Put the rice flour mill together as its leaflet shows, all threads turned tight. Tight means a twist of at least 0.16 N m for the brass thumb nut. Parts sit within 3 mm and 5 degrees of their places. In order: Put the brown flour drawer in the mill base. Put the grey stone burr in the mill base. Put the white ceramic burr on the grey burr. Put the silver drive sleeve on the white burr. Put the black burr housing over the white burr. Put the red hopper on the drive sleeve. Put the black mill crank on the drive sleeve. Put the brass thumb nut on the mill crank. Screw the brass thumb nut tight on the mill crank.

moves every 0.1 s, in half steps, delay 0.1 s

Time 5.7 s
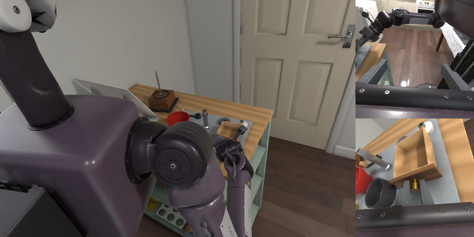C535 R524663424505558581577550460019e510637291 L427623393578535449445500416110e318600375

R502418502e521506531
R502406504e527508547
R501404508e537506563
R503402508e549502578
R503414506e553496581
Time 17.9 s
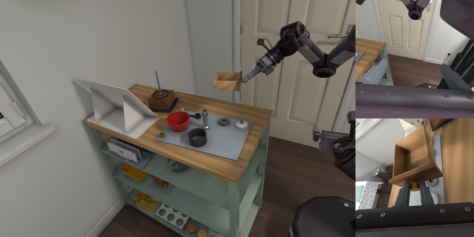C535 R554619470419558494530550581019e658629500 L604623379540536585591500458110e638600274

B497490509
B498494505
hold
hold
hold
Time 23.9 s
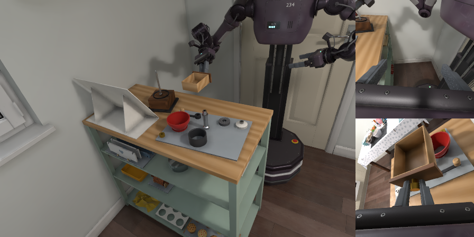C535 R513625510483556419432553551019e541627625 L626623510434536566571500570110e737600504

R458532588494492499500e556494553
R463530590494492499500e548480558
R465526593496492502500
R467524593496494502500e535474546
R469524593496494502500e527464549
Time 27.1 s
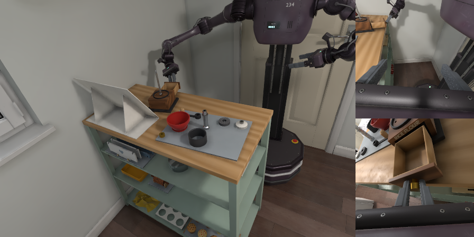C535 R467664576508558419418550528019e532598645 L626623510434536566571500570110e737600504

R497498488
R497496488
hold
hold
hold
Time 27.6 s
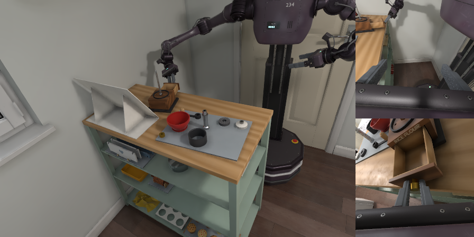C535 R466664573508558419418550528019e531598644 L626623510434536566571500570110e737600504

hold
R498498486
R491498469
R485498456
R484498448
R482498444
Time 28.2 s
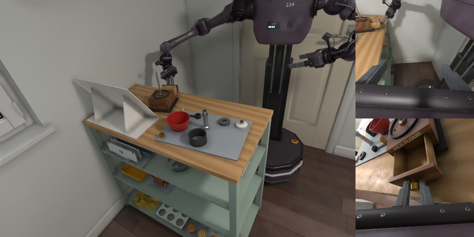C535 R464664566508558419418550527019e528599641 L626623510434536566571500570110e737600504

R482498444
R485498452
R488498462
R493496475
R496498483
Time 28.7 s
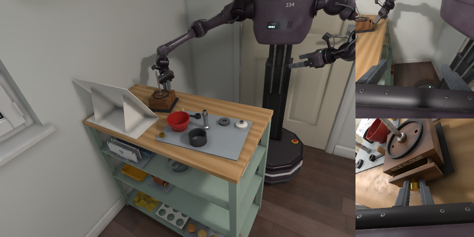C535 R459665552508558419418550527019e522598634 L626623510434536566571500570110e737600504

R497498488
R497498488
hold
hold
hold
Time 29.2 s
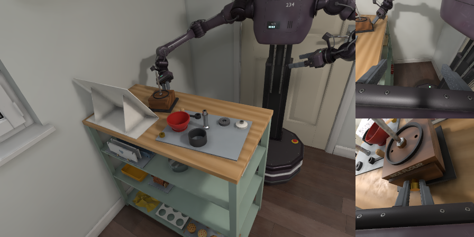C535 R458665550508558419418550528019e520598631 L626623510434536566571500570110e737600504

R502498500498500502511
hold
R502498500500500500500
hold
R504498500
hold
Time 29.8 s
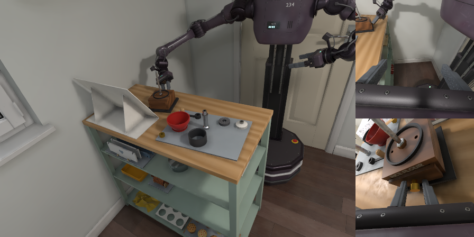C535 R458665549508558419418550527030e520598631 L626623510434536566571500570110e737600504

hold
hold
hold
hold
R507494523
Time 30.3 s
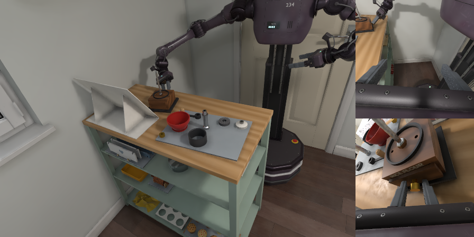C535 R458665549508558419418550527030e520598631 L626623510434536566571500570110e737600504

R515490542
R519488546500498500500e516502522
R522486539500498498504
R542484517500494498500
R567484496498488502508
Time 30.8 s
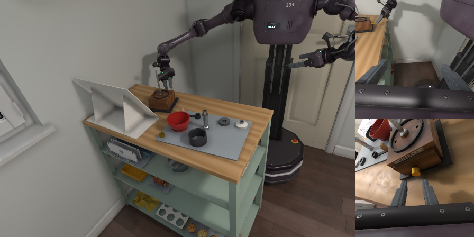C535 R462662559509558419418551527030e524598637 L626623510434536566571500570110e737600504

R585482476497484506500
R593482458497484510513
R591486442498486516500
R583492429498486518504
R572494420498488518500
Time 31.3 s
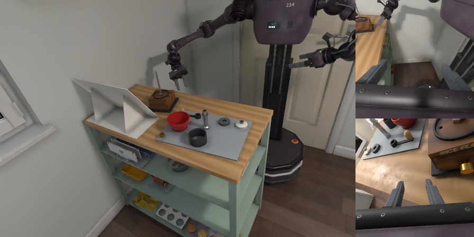C535 R485659548515558420411542514047e536605644 L626623510434536566571500570110e737600504

R564496415498492520505
R560500412498494522500e508530483
R557500410498496520504e499528476
R553500407498498520500e489526469
R551502405500498520505e484526462
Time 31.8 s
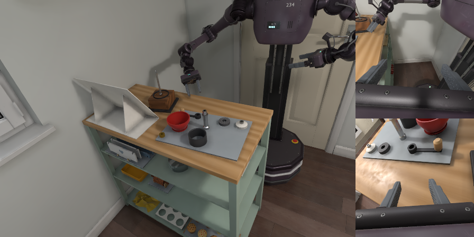C535 R502659524509559420404525508056e539612641 L626623510434536566571500570110e737600504

R549502405500498518500
R549502405498500518504
R549502407498500516500
R551500409498502514505e494542433
R553500409499502512500e504548428
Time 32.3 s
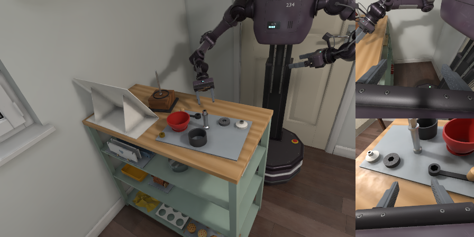C535 R515660497500559419401509507070e534619629 L626623510434536566571500570110e737600504

R556500412499502510500e509546423
R555500420499502510500e512540427
R552500431e515534435
R542500450500500504500e514524449
R528500467500500504500
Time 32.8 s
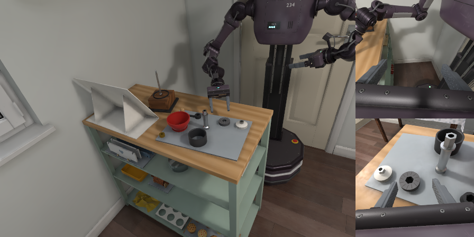C535 R530660475494558419400502508070e537631610 L627623510434535567571500570110e737600504

R514502485
hold
hold
hold
hold
hold
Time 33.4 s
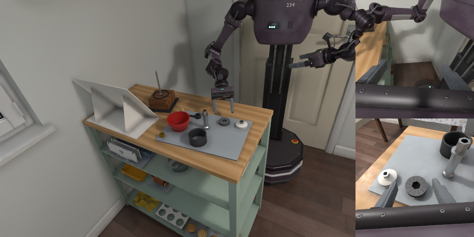C535 R533660472493558419400500508070e538632606 L627623510434536567571500570110e737600504

R498500504
hold
R500500504
hold
hold
R500510496
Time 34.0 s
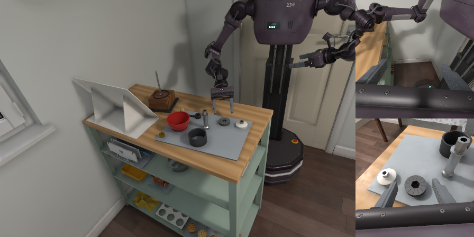C535 R532660472493558419400500508070e538632606 L627623510434535567571500570110e737600504

R499524488
R498530484
R498528484
R499526488
R499522492
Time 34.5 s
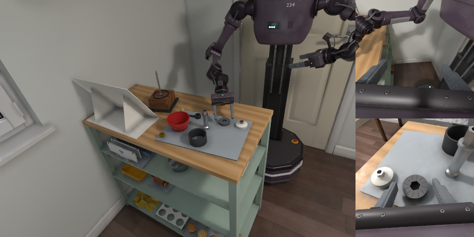C535 R532667468493558419400500508070e539633603 L627623510434535566571500570110e737600504

R500512496
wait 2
R500498502500500500460
R500498502500500500460
R500498502500500500460
hold
R500500502498500500460
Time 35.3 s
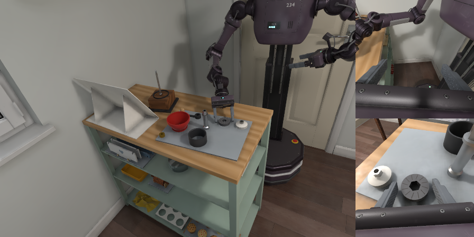C535 R532670467493558419400500508063e539634601 L627623510434535567571500570110e737600504

R500500502498500500490
R500500504500500500490
R500500504500500500490
hold
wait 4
R498486504500502500500
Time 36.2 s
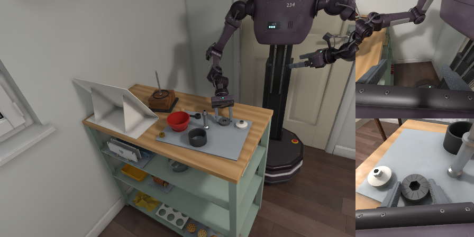C535 R532669467494557418400500508055e539634602 L627623510434535567571500570110e737600504

R493474509e500500500
R476466519498502500500
R460466536498504500500
R444462550496506498500
R433456559496506496500e481472546
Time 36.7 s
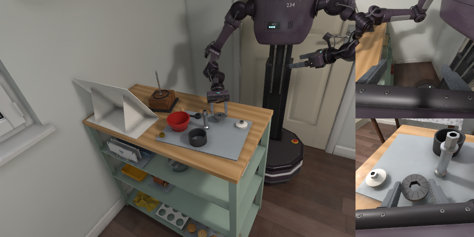C535 R525663473491557418401501511055e538632606 L627623510434535567571500570110e737600504

R430450563496506496500e481470546
R430448563496508498500e481468544
R433446561498512498500e483468542
R435440559498514496500e486468539
R437438559498516496500e488470533
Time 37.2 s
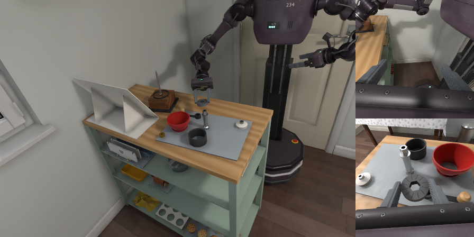C535 R506649489486555418402505520055e532624619 L626623510434535567571500570110e737600504

R439436559500518496500e489474529
R439434559502520496500e489476523
R439432557502524498500
R439430555502526498500
R437432555502528498500
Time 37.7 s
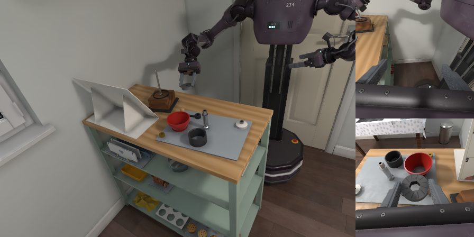C535 R489631505473556422408507538055e530616627 L626623510434536567571500570110e737600504

R433432557504532500500
R431434557504534500500
R427436556504534500500
R421442555506536503500
R417454555506536505500
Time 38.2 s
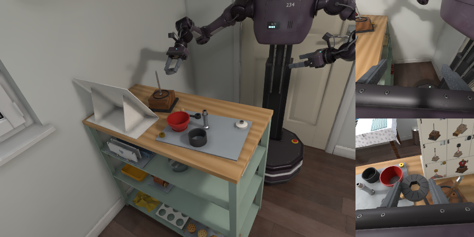C535 R472616518454559433421506561055e525609628 L626623510434536567571500570110e737600504

R416468551503536506500
R429486542501530506500
R448502532501522506500
R472516519502514504500
R491524509
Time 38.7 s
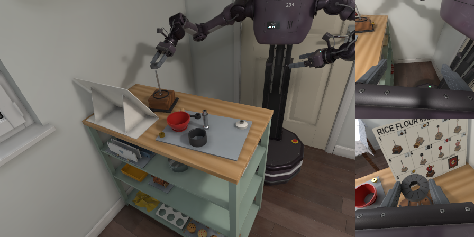C535 R451610531434558452442501582055e520603628 L626623510434536566571500570110e737600504

R500516502500502502500
hold
hold
R504498502
hold
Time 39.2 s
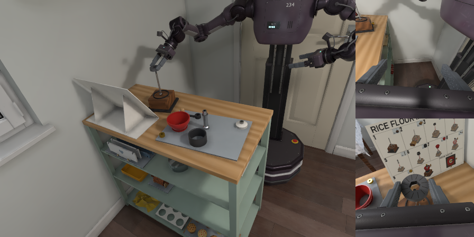C535 R450613531432557454444500583055e522604628 L626623510434536566571500570110e737600504

R504498500
R504504498
R504520500
R504540502
R504558502
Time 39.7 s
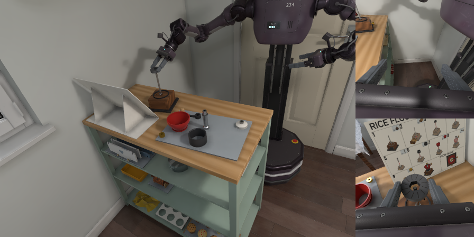C535 R450617531432557454443500582055e523605629 L626623510434536566571500570110e737600504

R502568502
R502574502
R504574502
R504572502
R502570500
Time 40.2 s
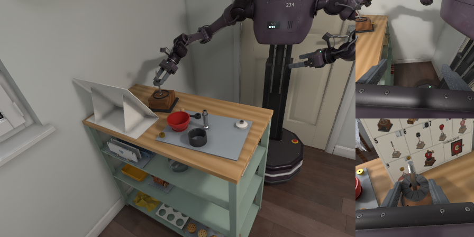C535 R450637531433557454443500582055e529610633 L626623510434536566571500570110e737600504

R502560500e508510501
R504544502
R504528502
R504516502
R504512502
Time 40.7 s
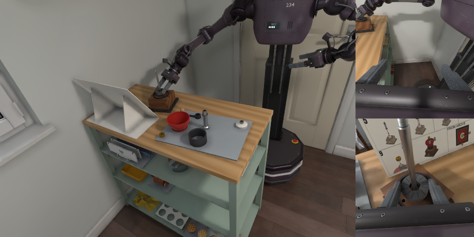C535 R450650531432557454443500582055e531611634 L626623510434536566571500570110e737600504

R502510502
R502510500
R502508500
R502504502
hold
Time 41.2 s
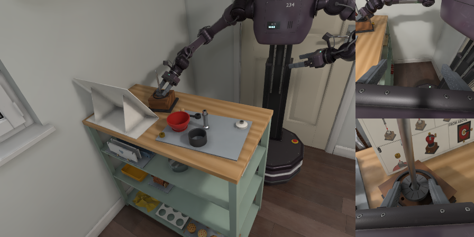C535 R450653531432557453443500582055e531611634 L626623510434536566571500570110e737600504

hold
hold
R502500502500500498510
R502500502500500498506
hold
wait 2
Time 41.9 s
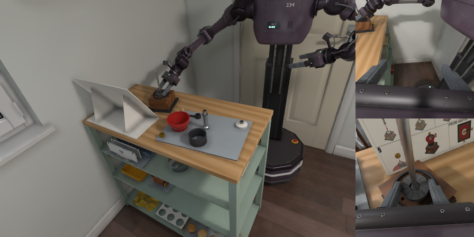C535 R450653531433557453443501582055e531612634 L626623510434536566571500570110e737600504

hold
hold
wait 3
R502496500
R504494500
hold
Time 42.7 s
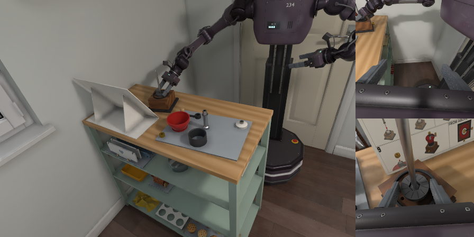C535 R450653531433558453443501582061e531612634 L626623510434536566571500570110e737600504

hold
hold
R515486510500500502500
R528472519
R543470529
R551476532
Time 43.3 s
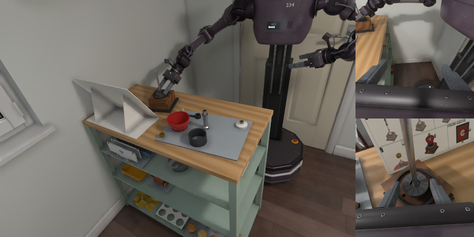C535 R453650532432557453443500582061e533611637 L626623510434536567571500570110e737600504

R546484521
R538490504500498500500
R545496479502494500500
R557498456502492500503
R569498439502490502500e484504482
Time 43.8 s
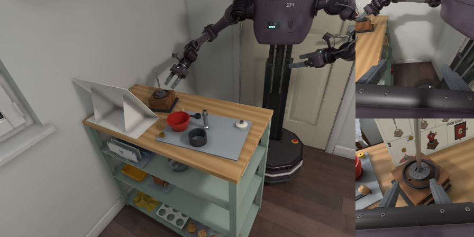C535 R466646535433557452442500581061e539611643 L626623510434536566571500570110e737600504

R580500435502488502500e478504477
R584502433500486500500
R584506433500484500500
R584508433502482500500
R584510433502482500500e473510459
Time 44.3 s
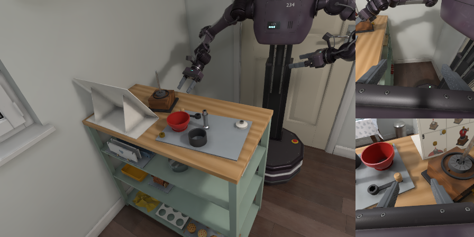C535 R487647517439557445433498574064e533611637 L626623510434536566571500570110e737600504

R584512433500480498500e481520454
R584514433500478498503e487524452
R584518433500476498500e494530451
R586520433498474498500e502536450
R586520433498474498500e508540449
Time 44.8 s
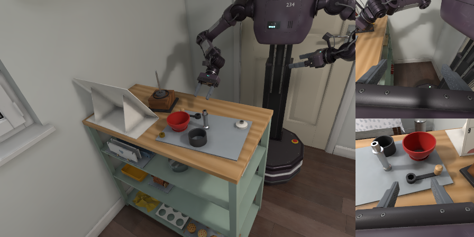C535 R510651498451559436420498560066e528616624 L626623510434536566571500570110e737600504

R584520433498476498500e512540445
R584520433498478498500e517540442
R582520433498480498500e519538438
R582516433498484500500e522536432
R580512435498488500500
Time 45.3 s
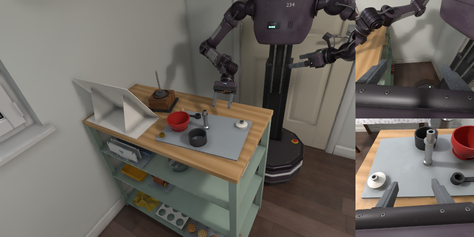C535 R533657480467559426409500541067e531626609 L627623510434536566571500570110e737600504

R571510440498490500500
R561506445
R545504459500496500500
R531502473
R515502490
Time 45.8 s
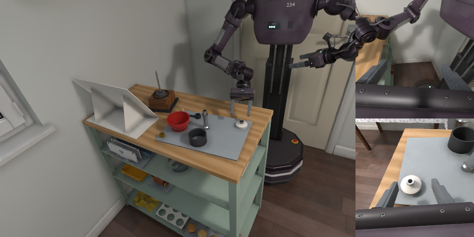C535 R551660463472558424406500534067e536632591 L627623510434535567571500570110e737600504

R504500500498500500500
hold
hold
R498498502
hold
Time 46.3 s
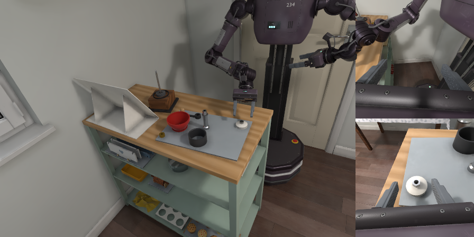C535 R553660462473558423406500534067e537632589 L627623510434535567571500570110e737600504

R498504500
R495516493
R493526489e513508489
R494530485
R493528487
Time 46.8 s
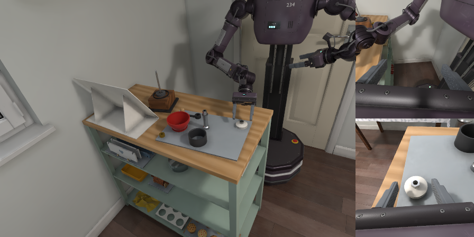C535 R552664460472558423406500534067e538633588 L627623510434535566571500570110e737600504

R495522489
R496516496
R498506500
hold
R500498504500500500460
R500500504500500500460
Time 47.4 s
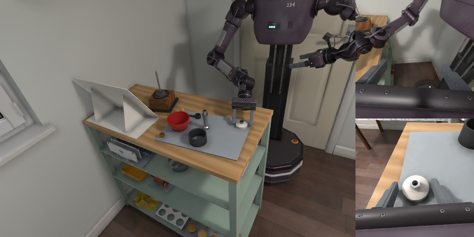C535 R551669457473558423406500534067e540634586 L627623510434535567571500570110e737600504

R500500502500500500460
hold
R500498502500500500460
R500498502500500500490
R500498502500500500490
R500498502500500500490
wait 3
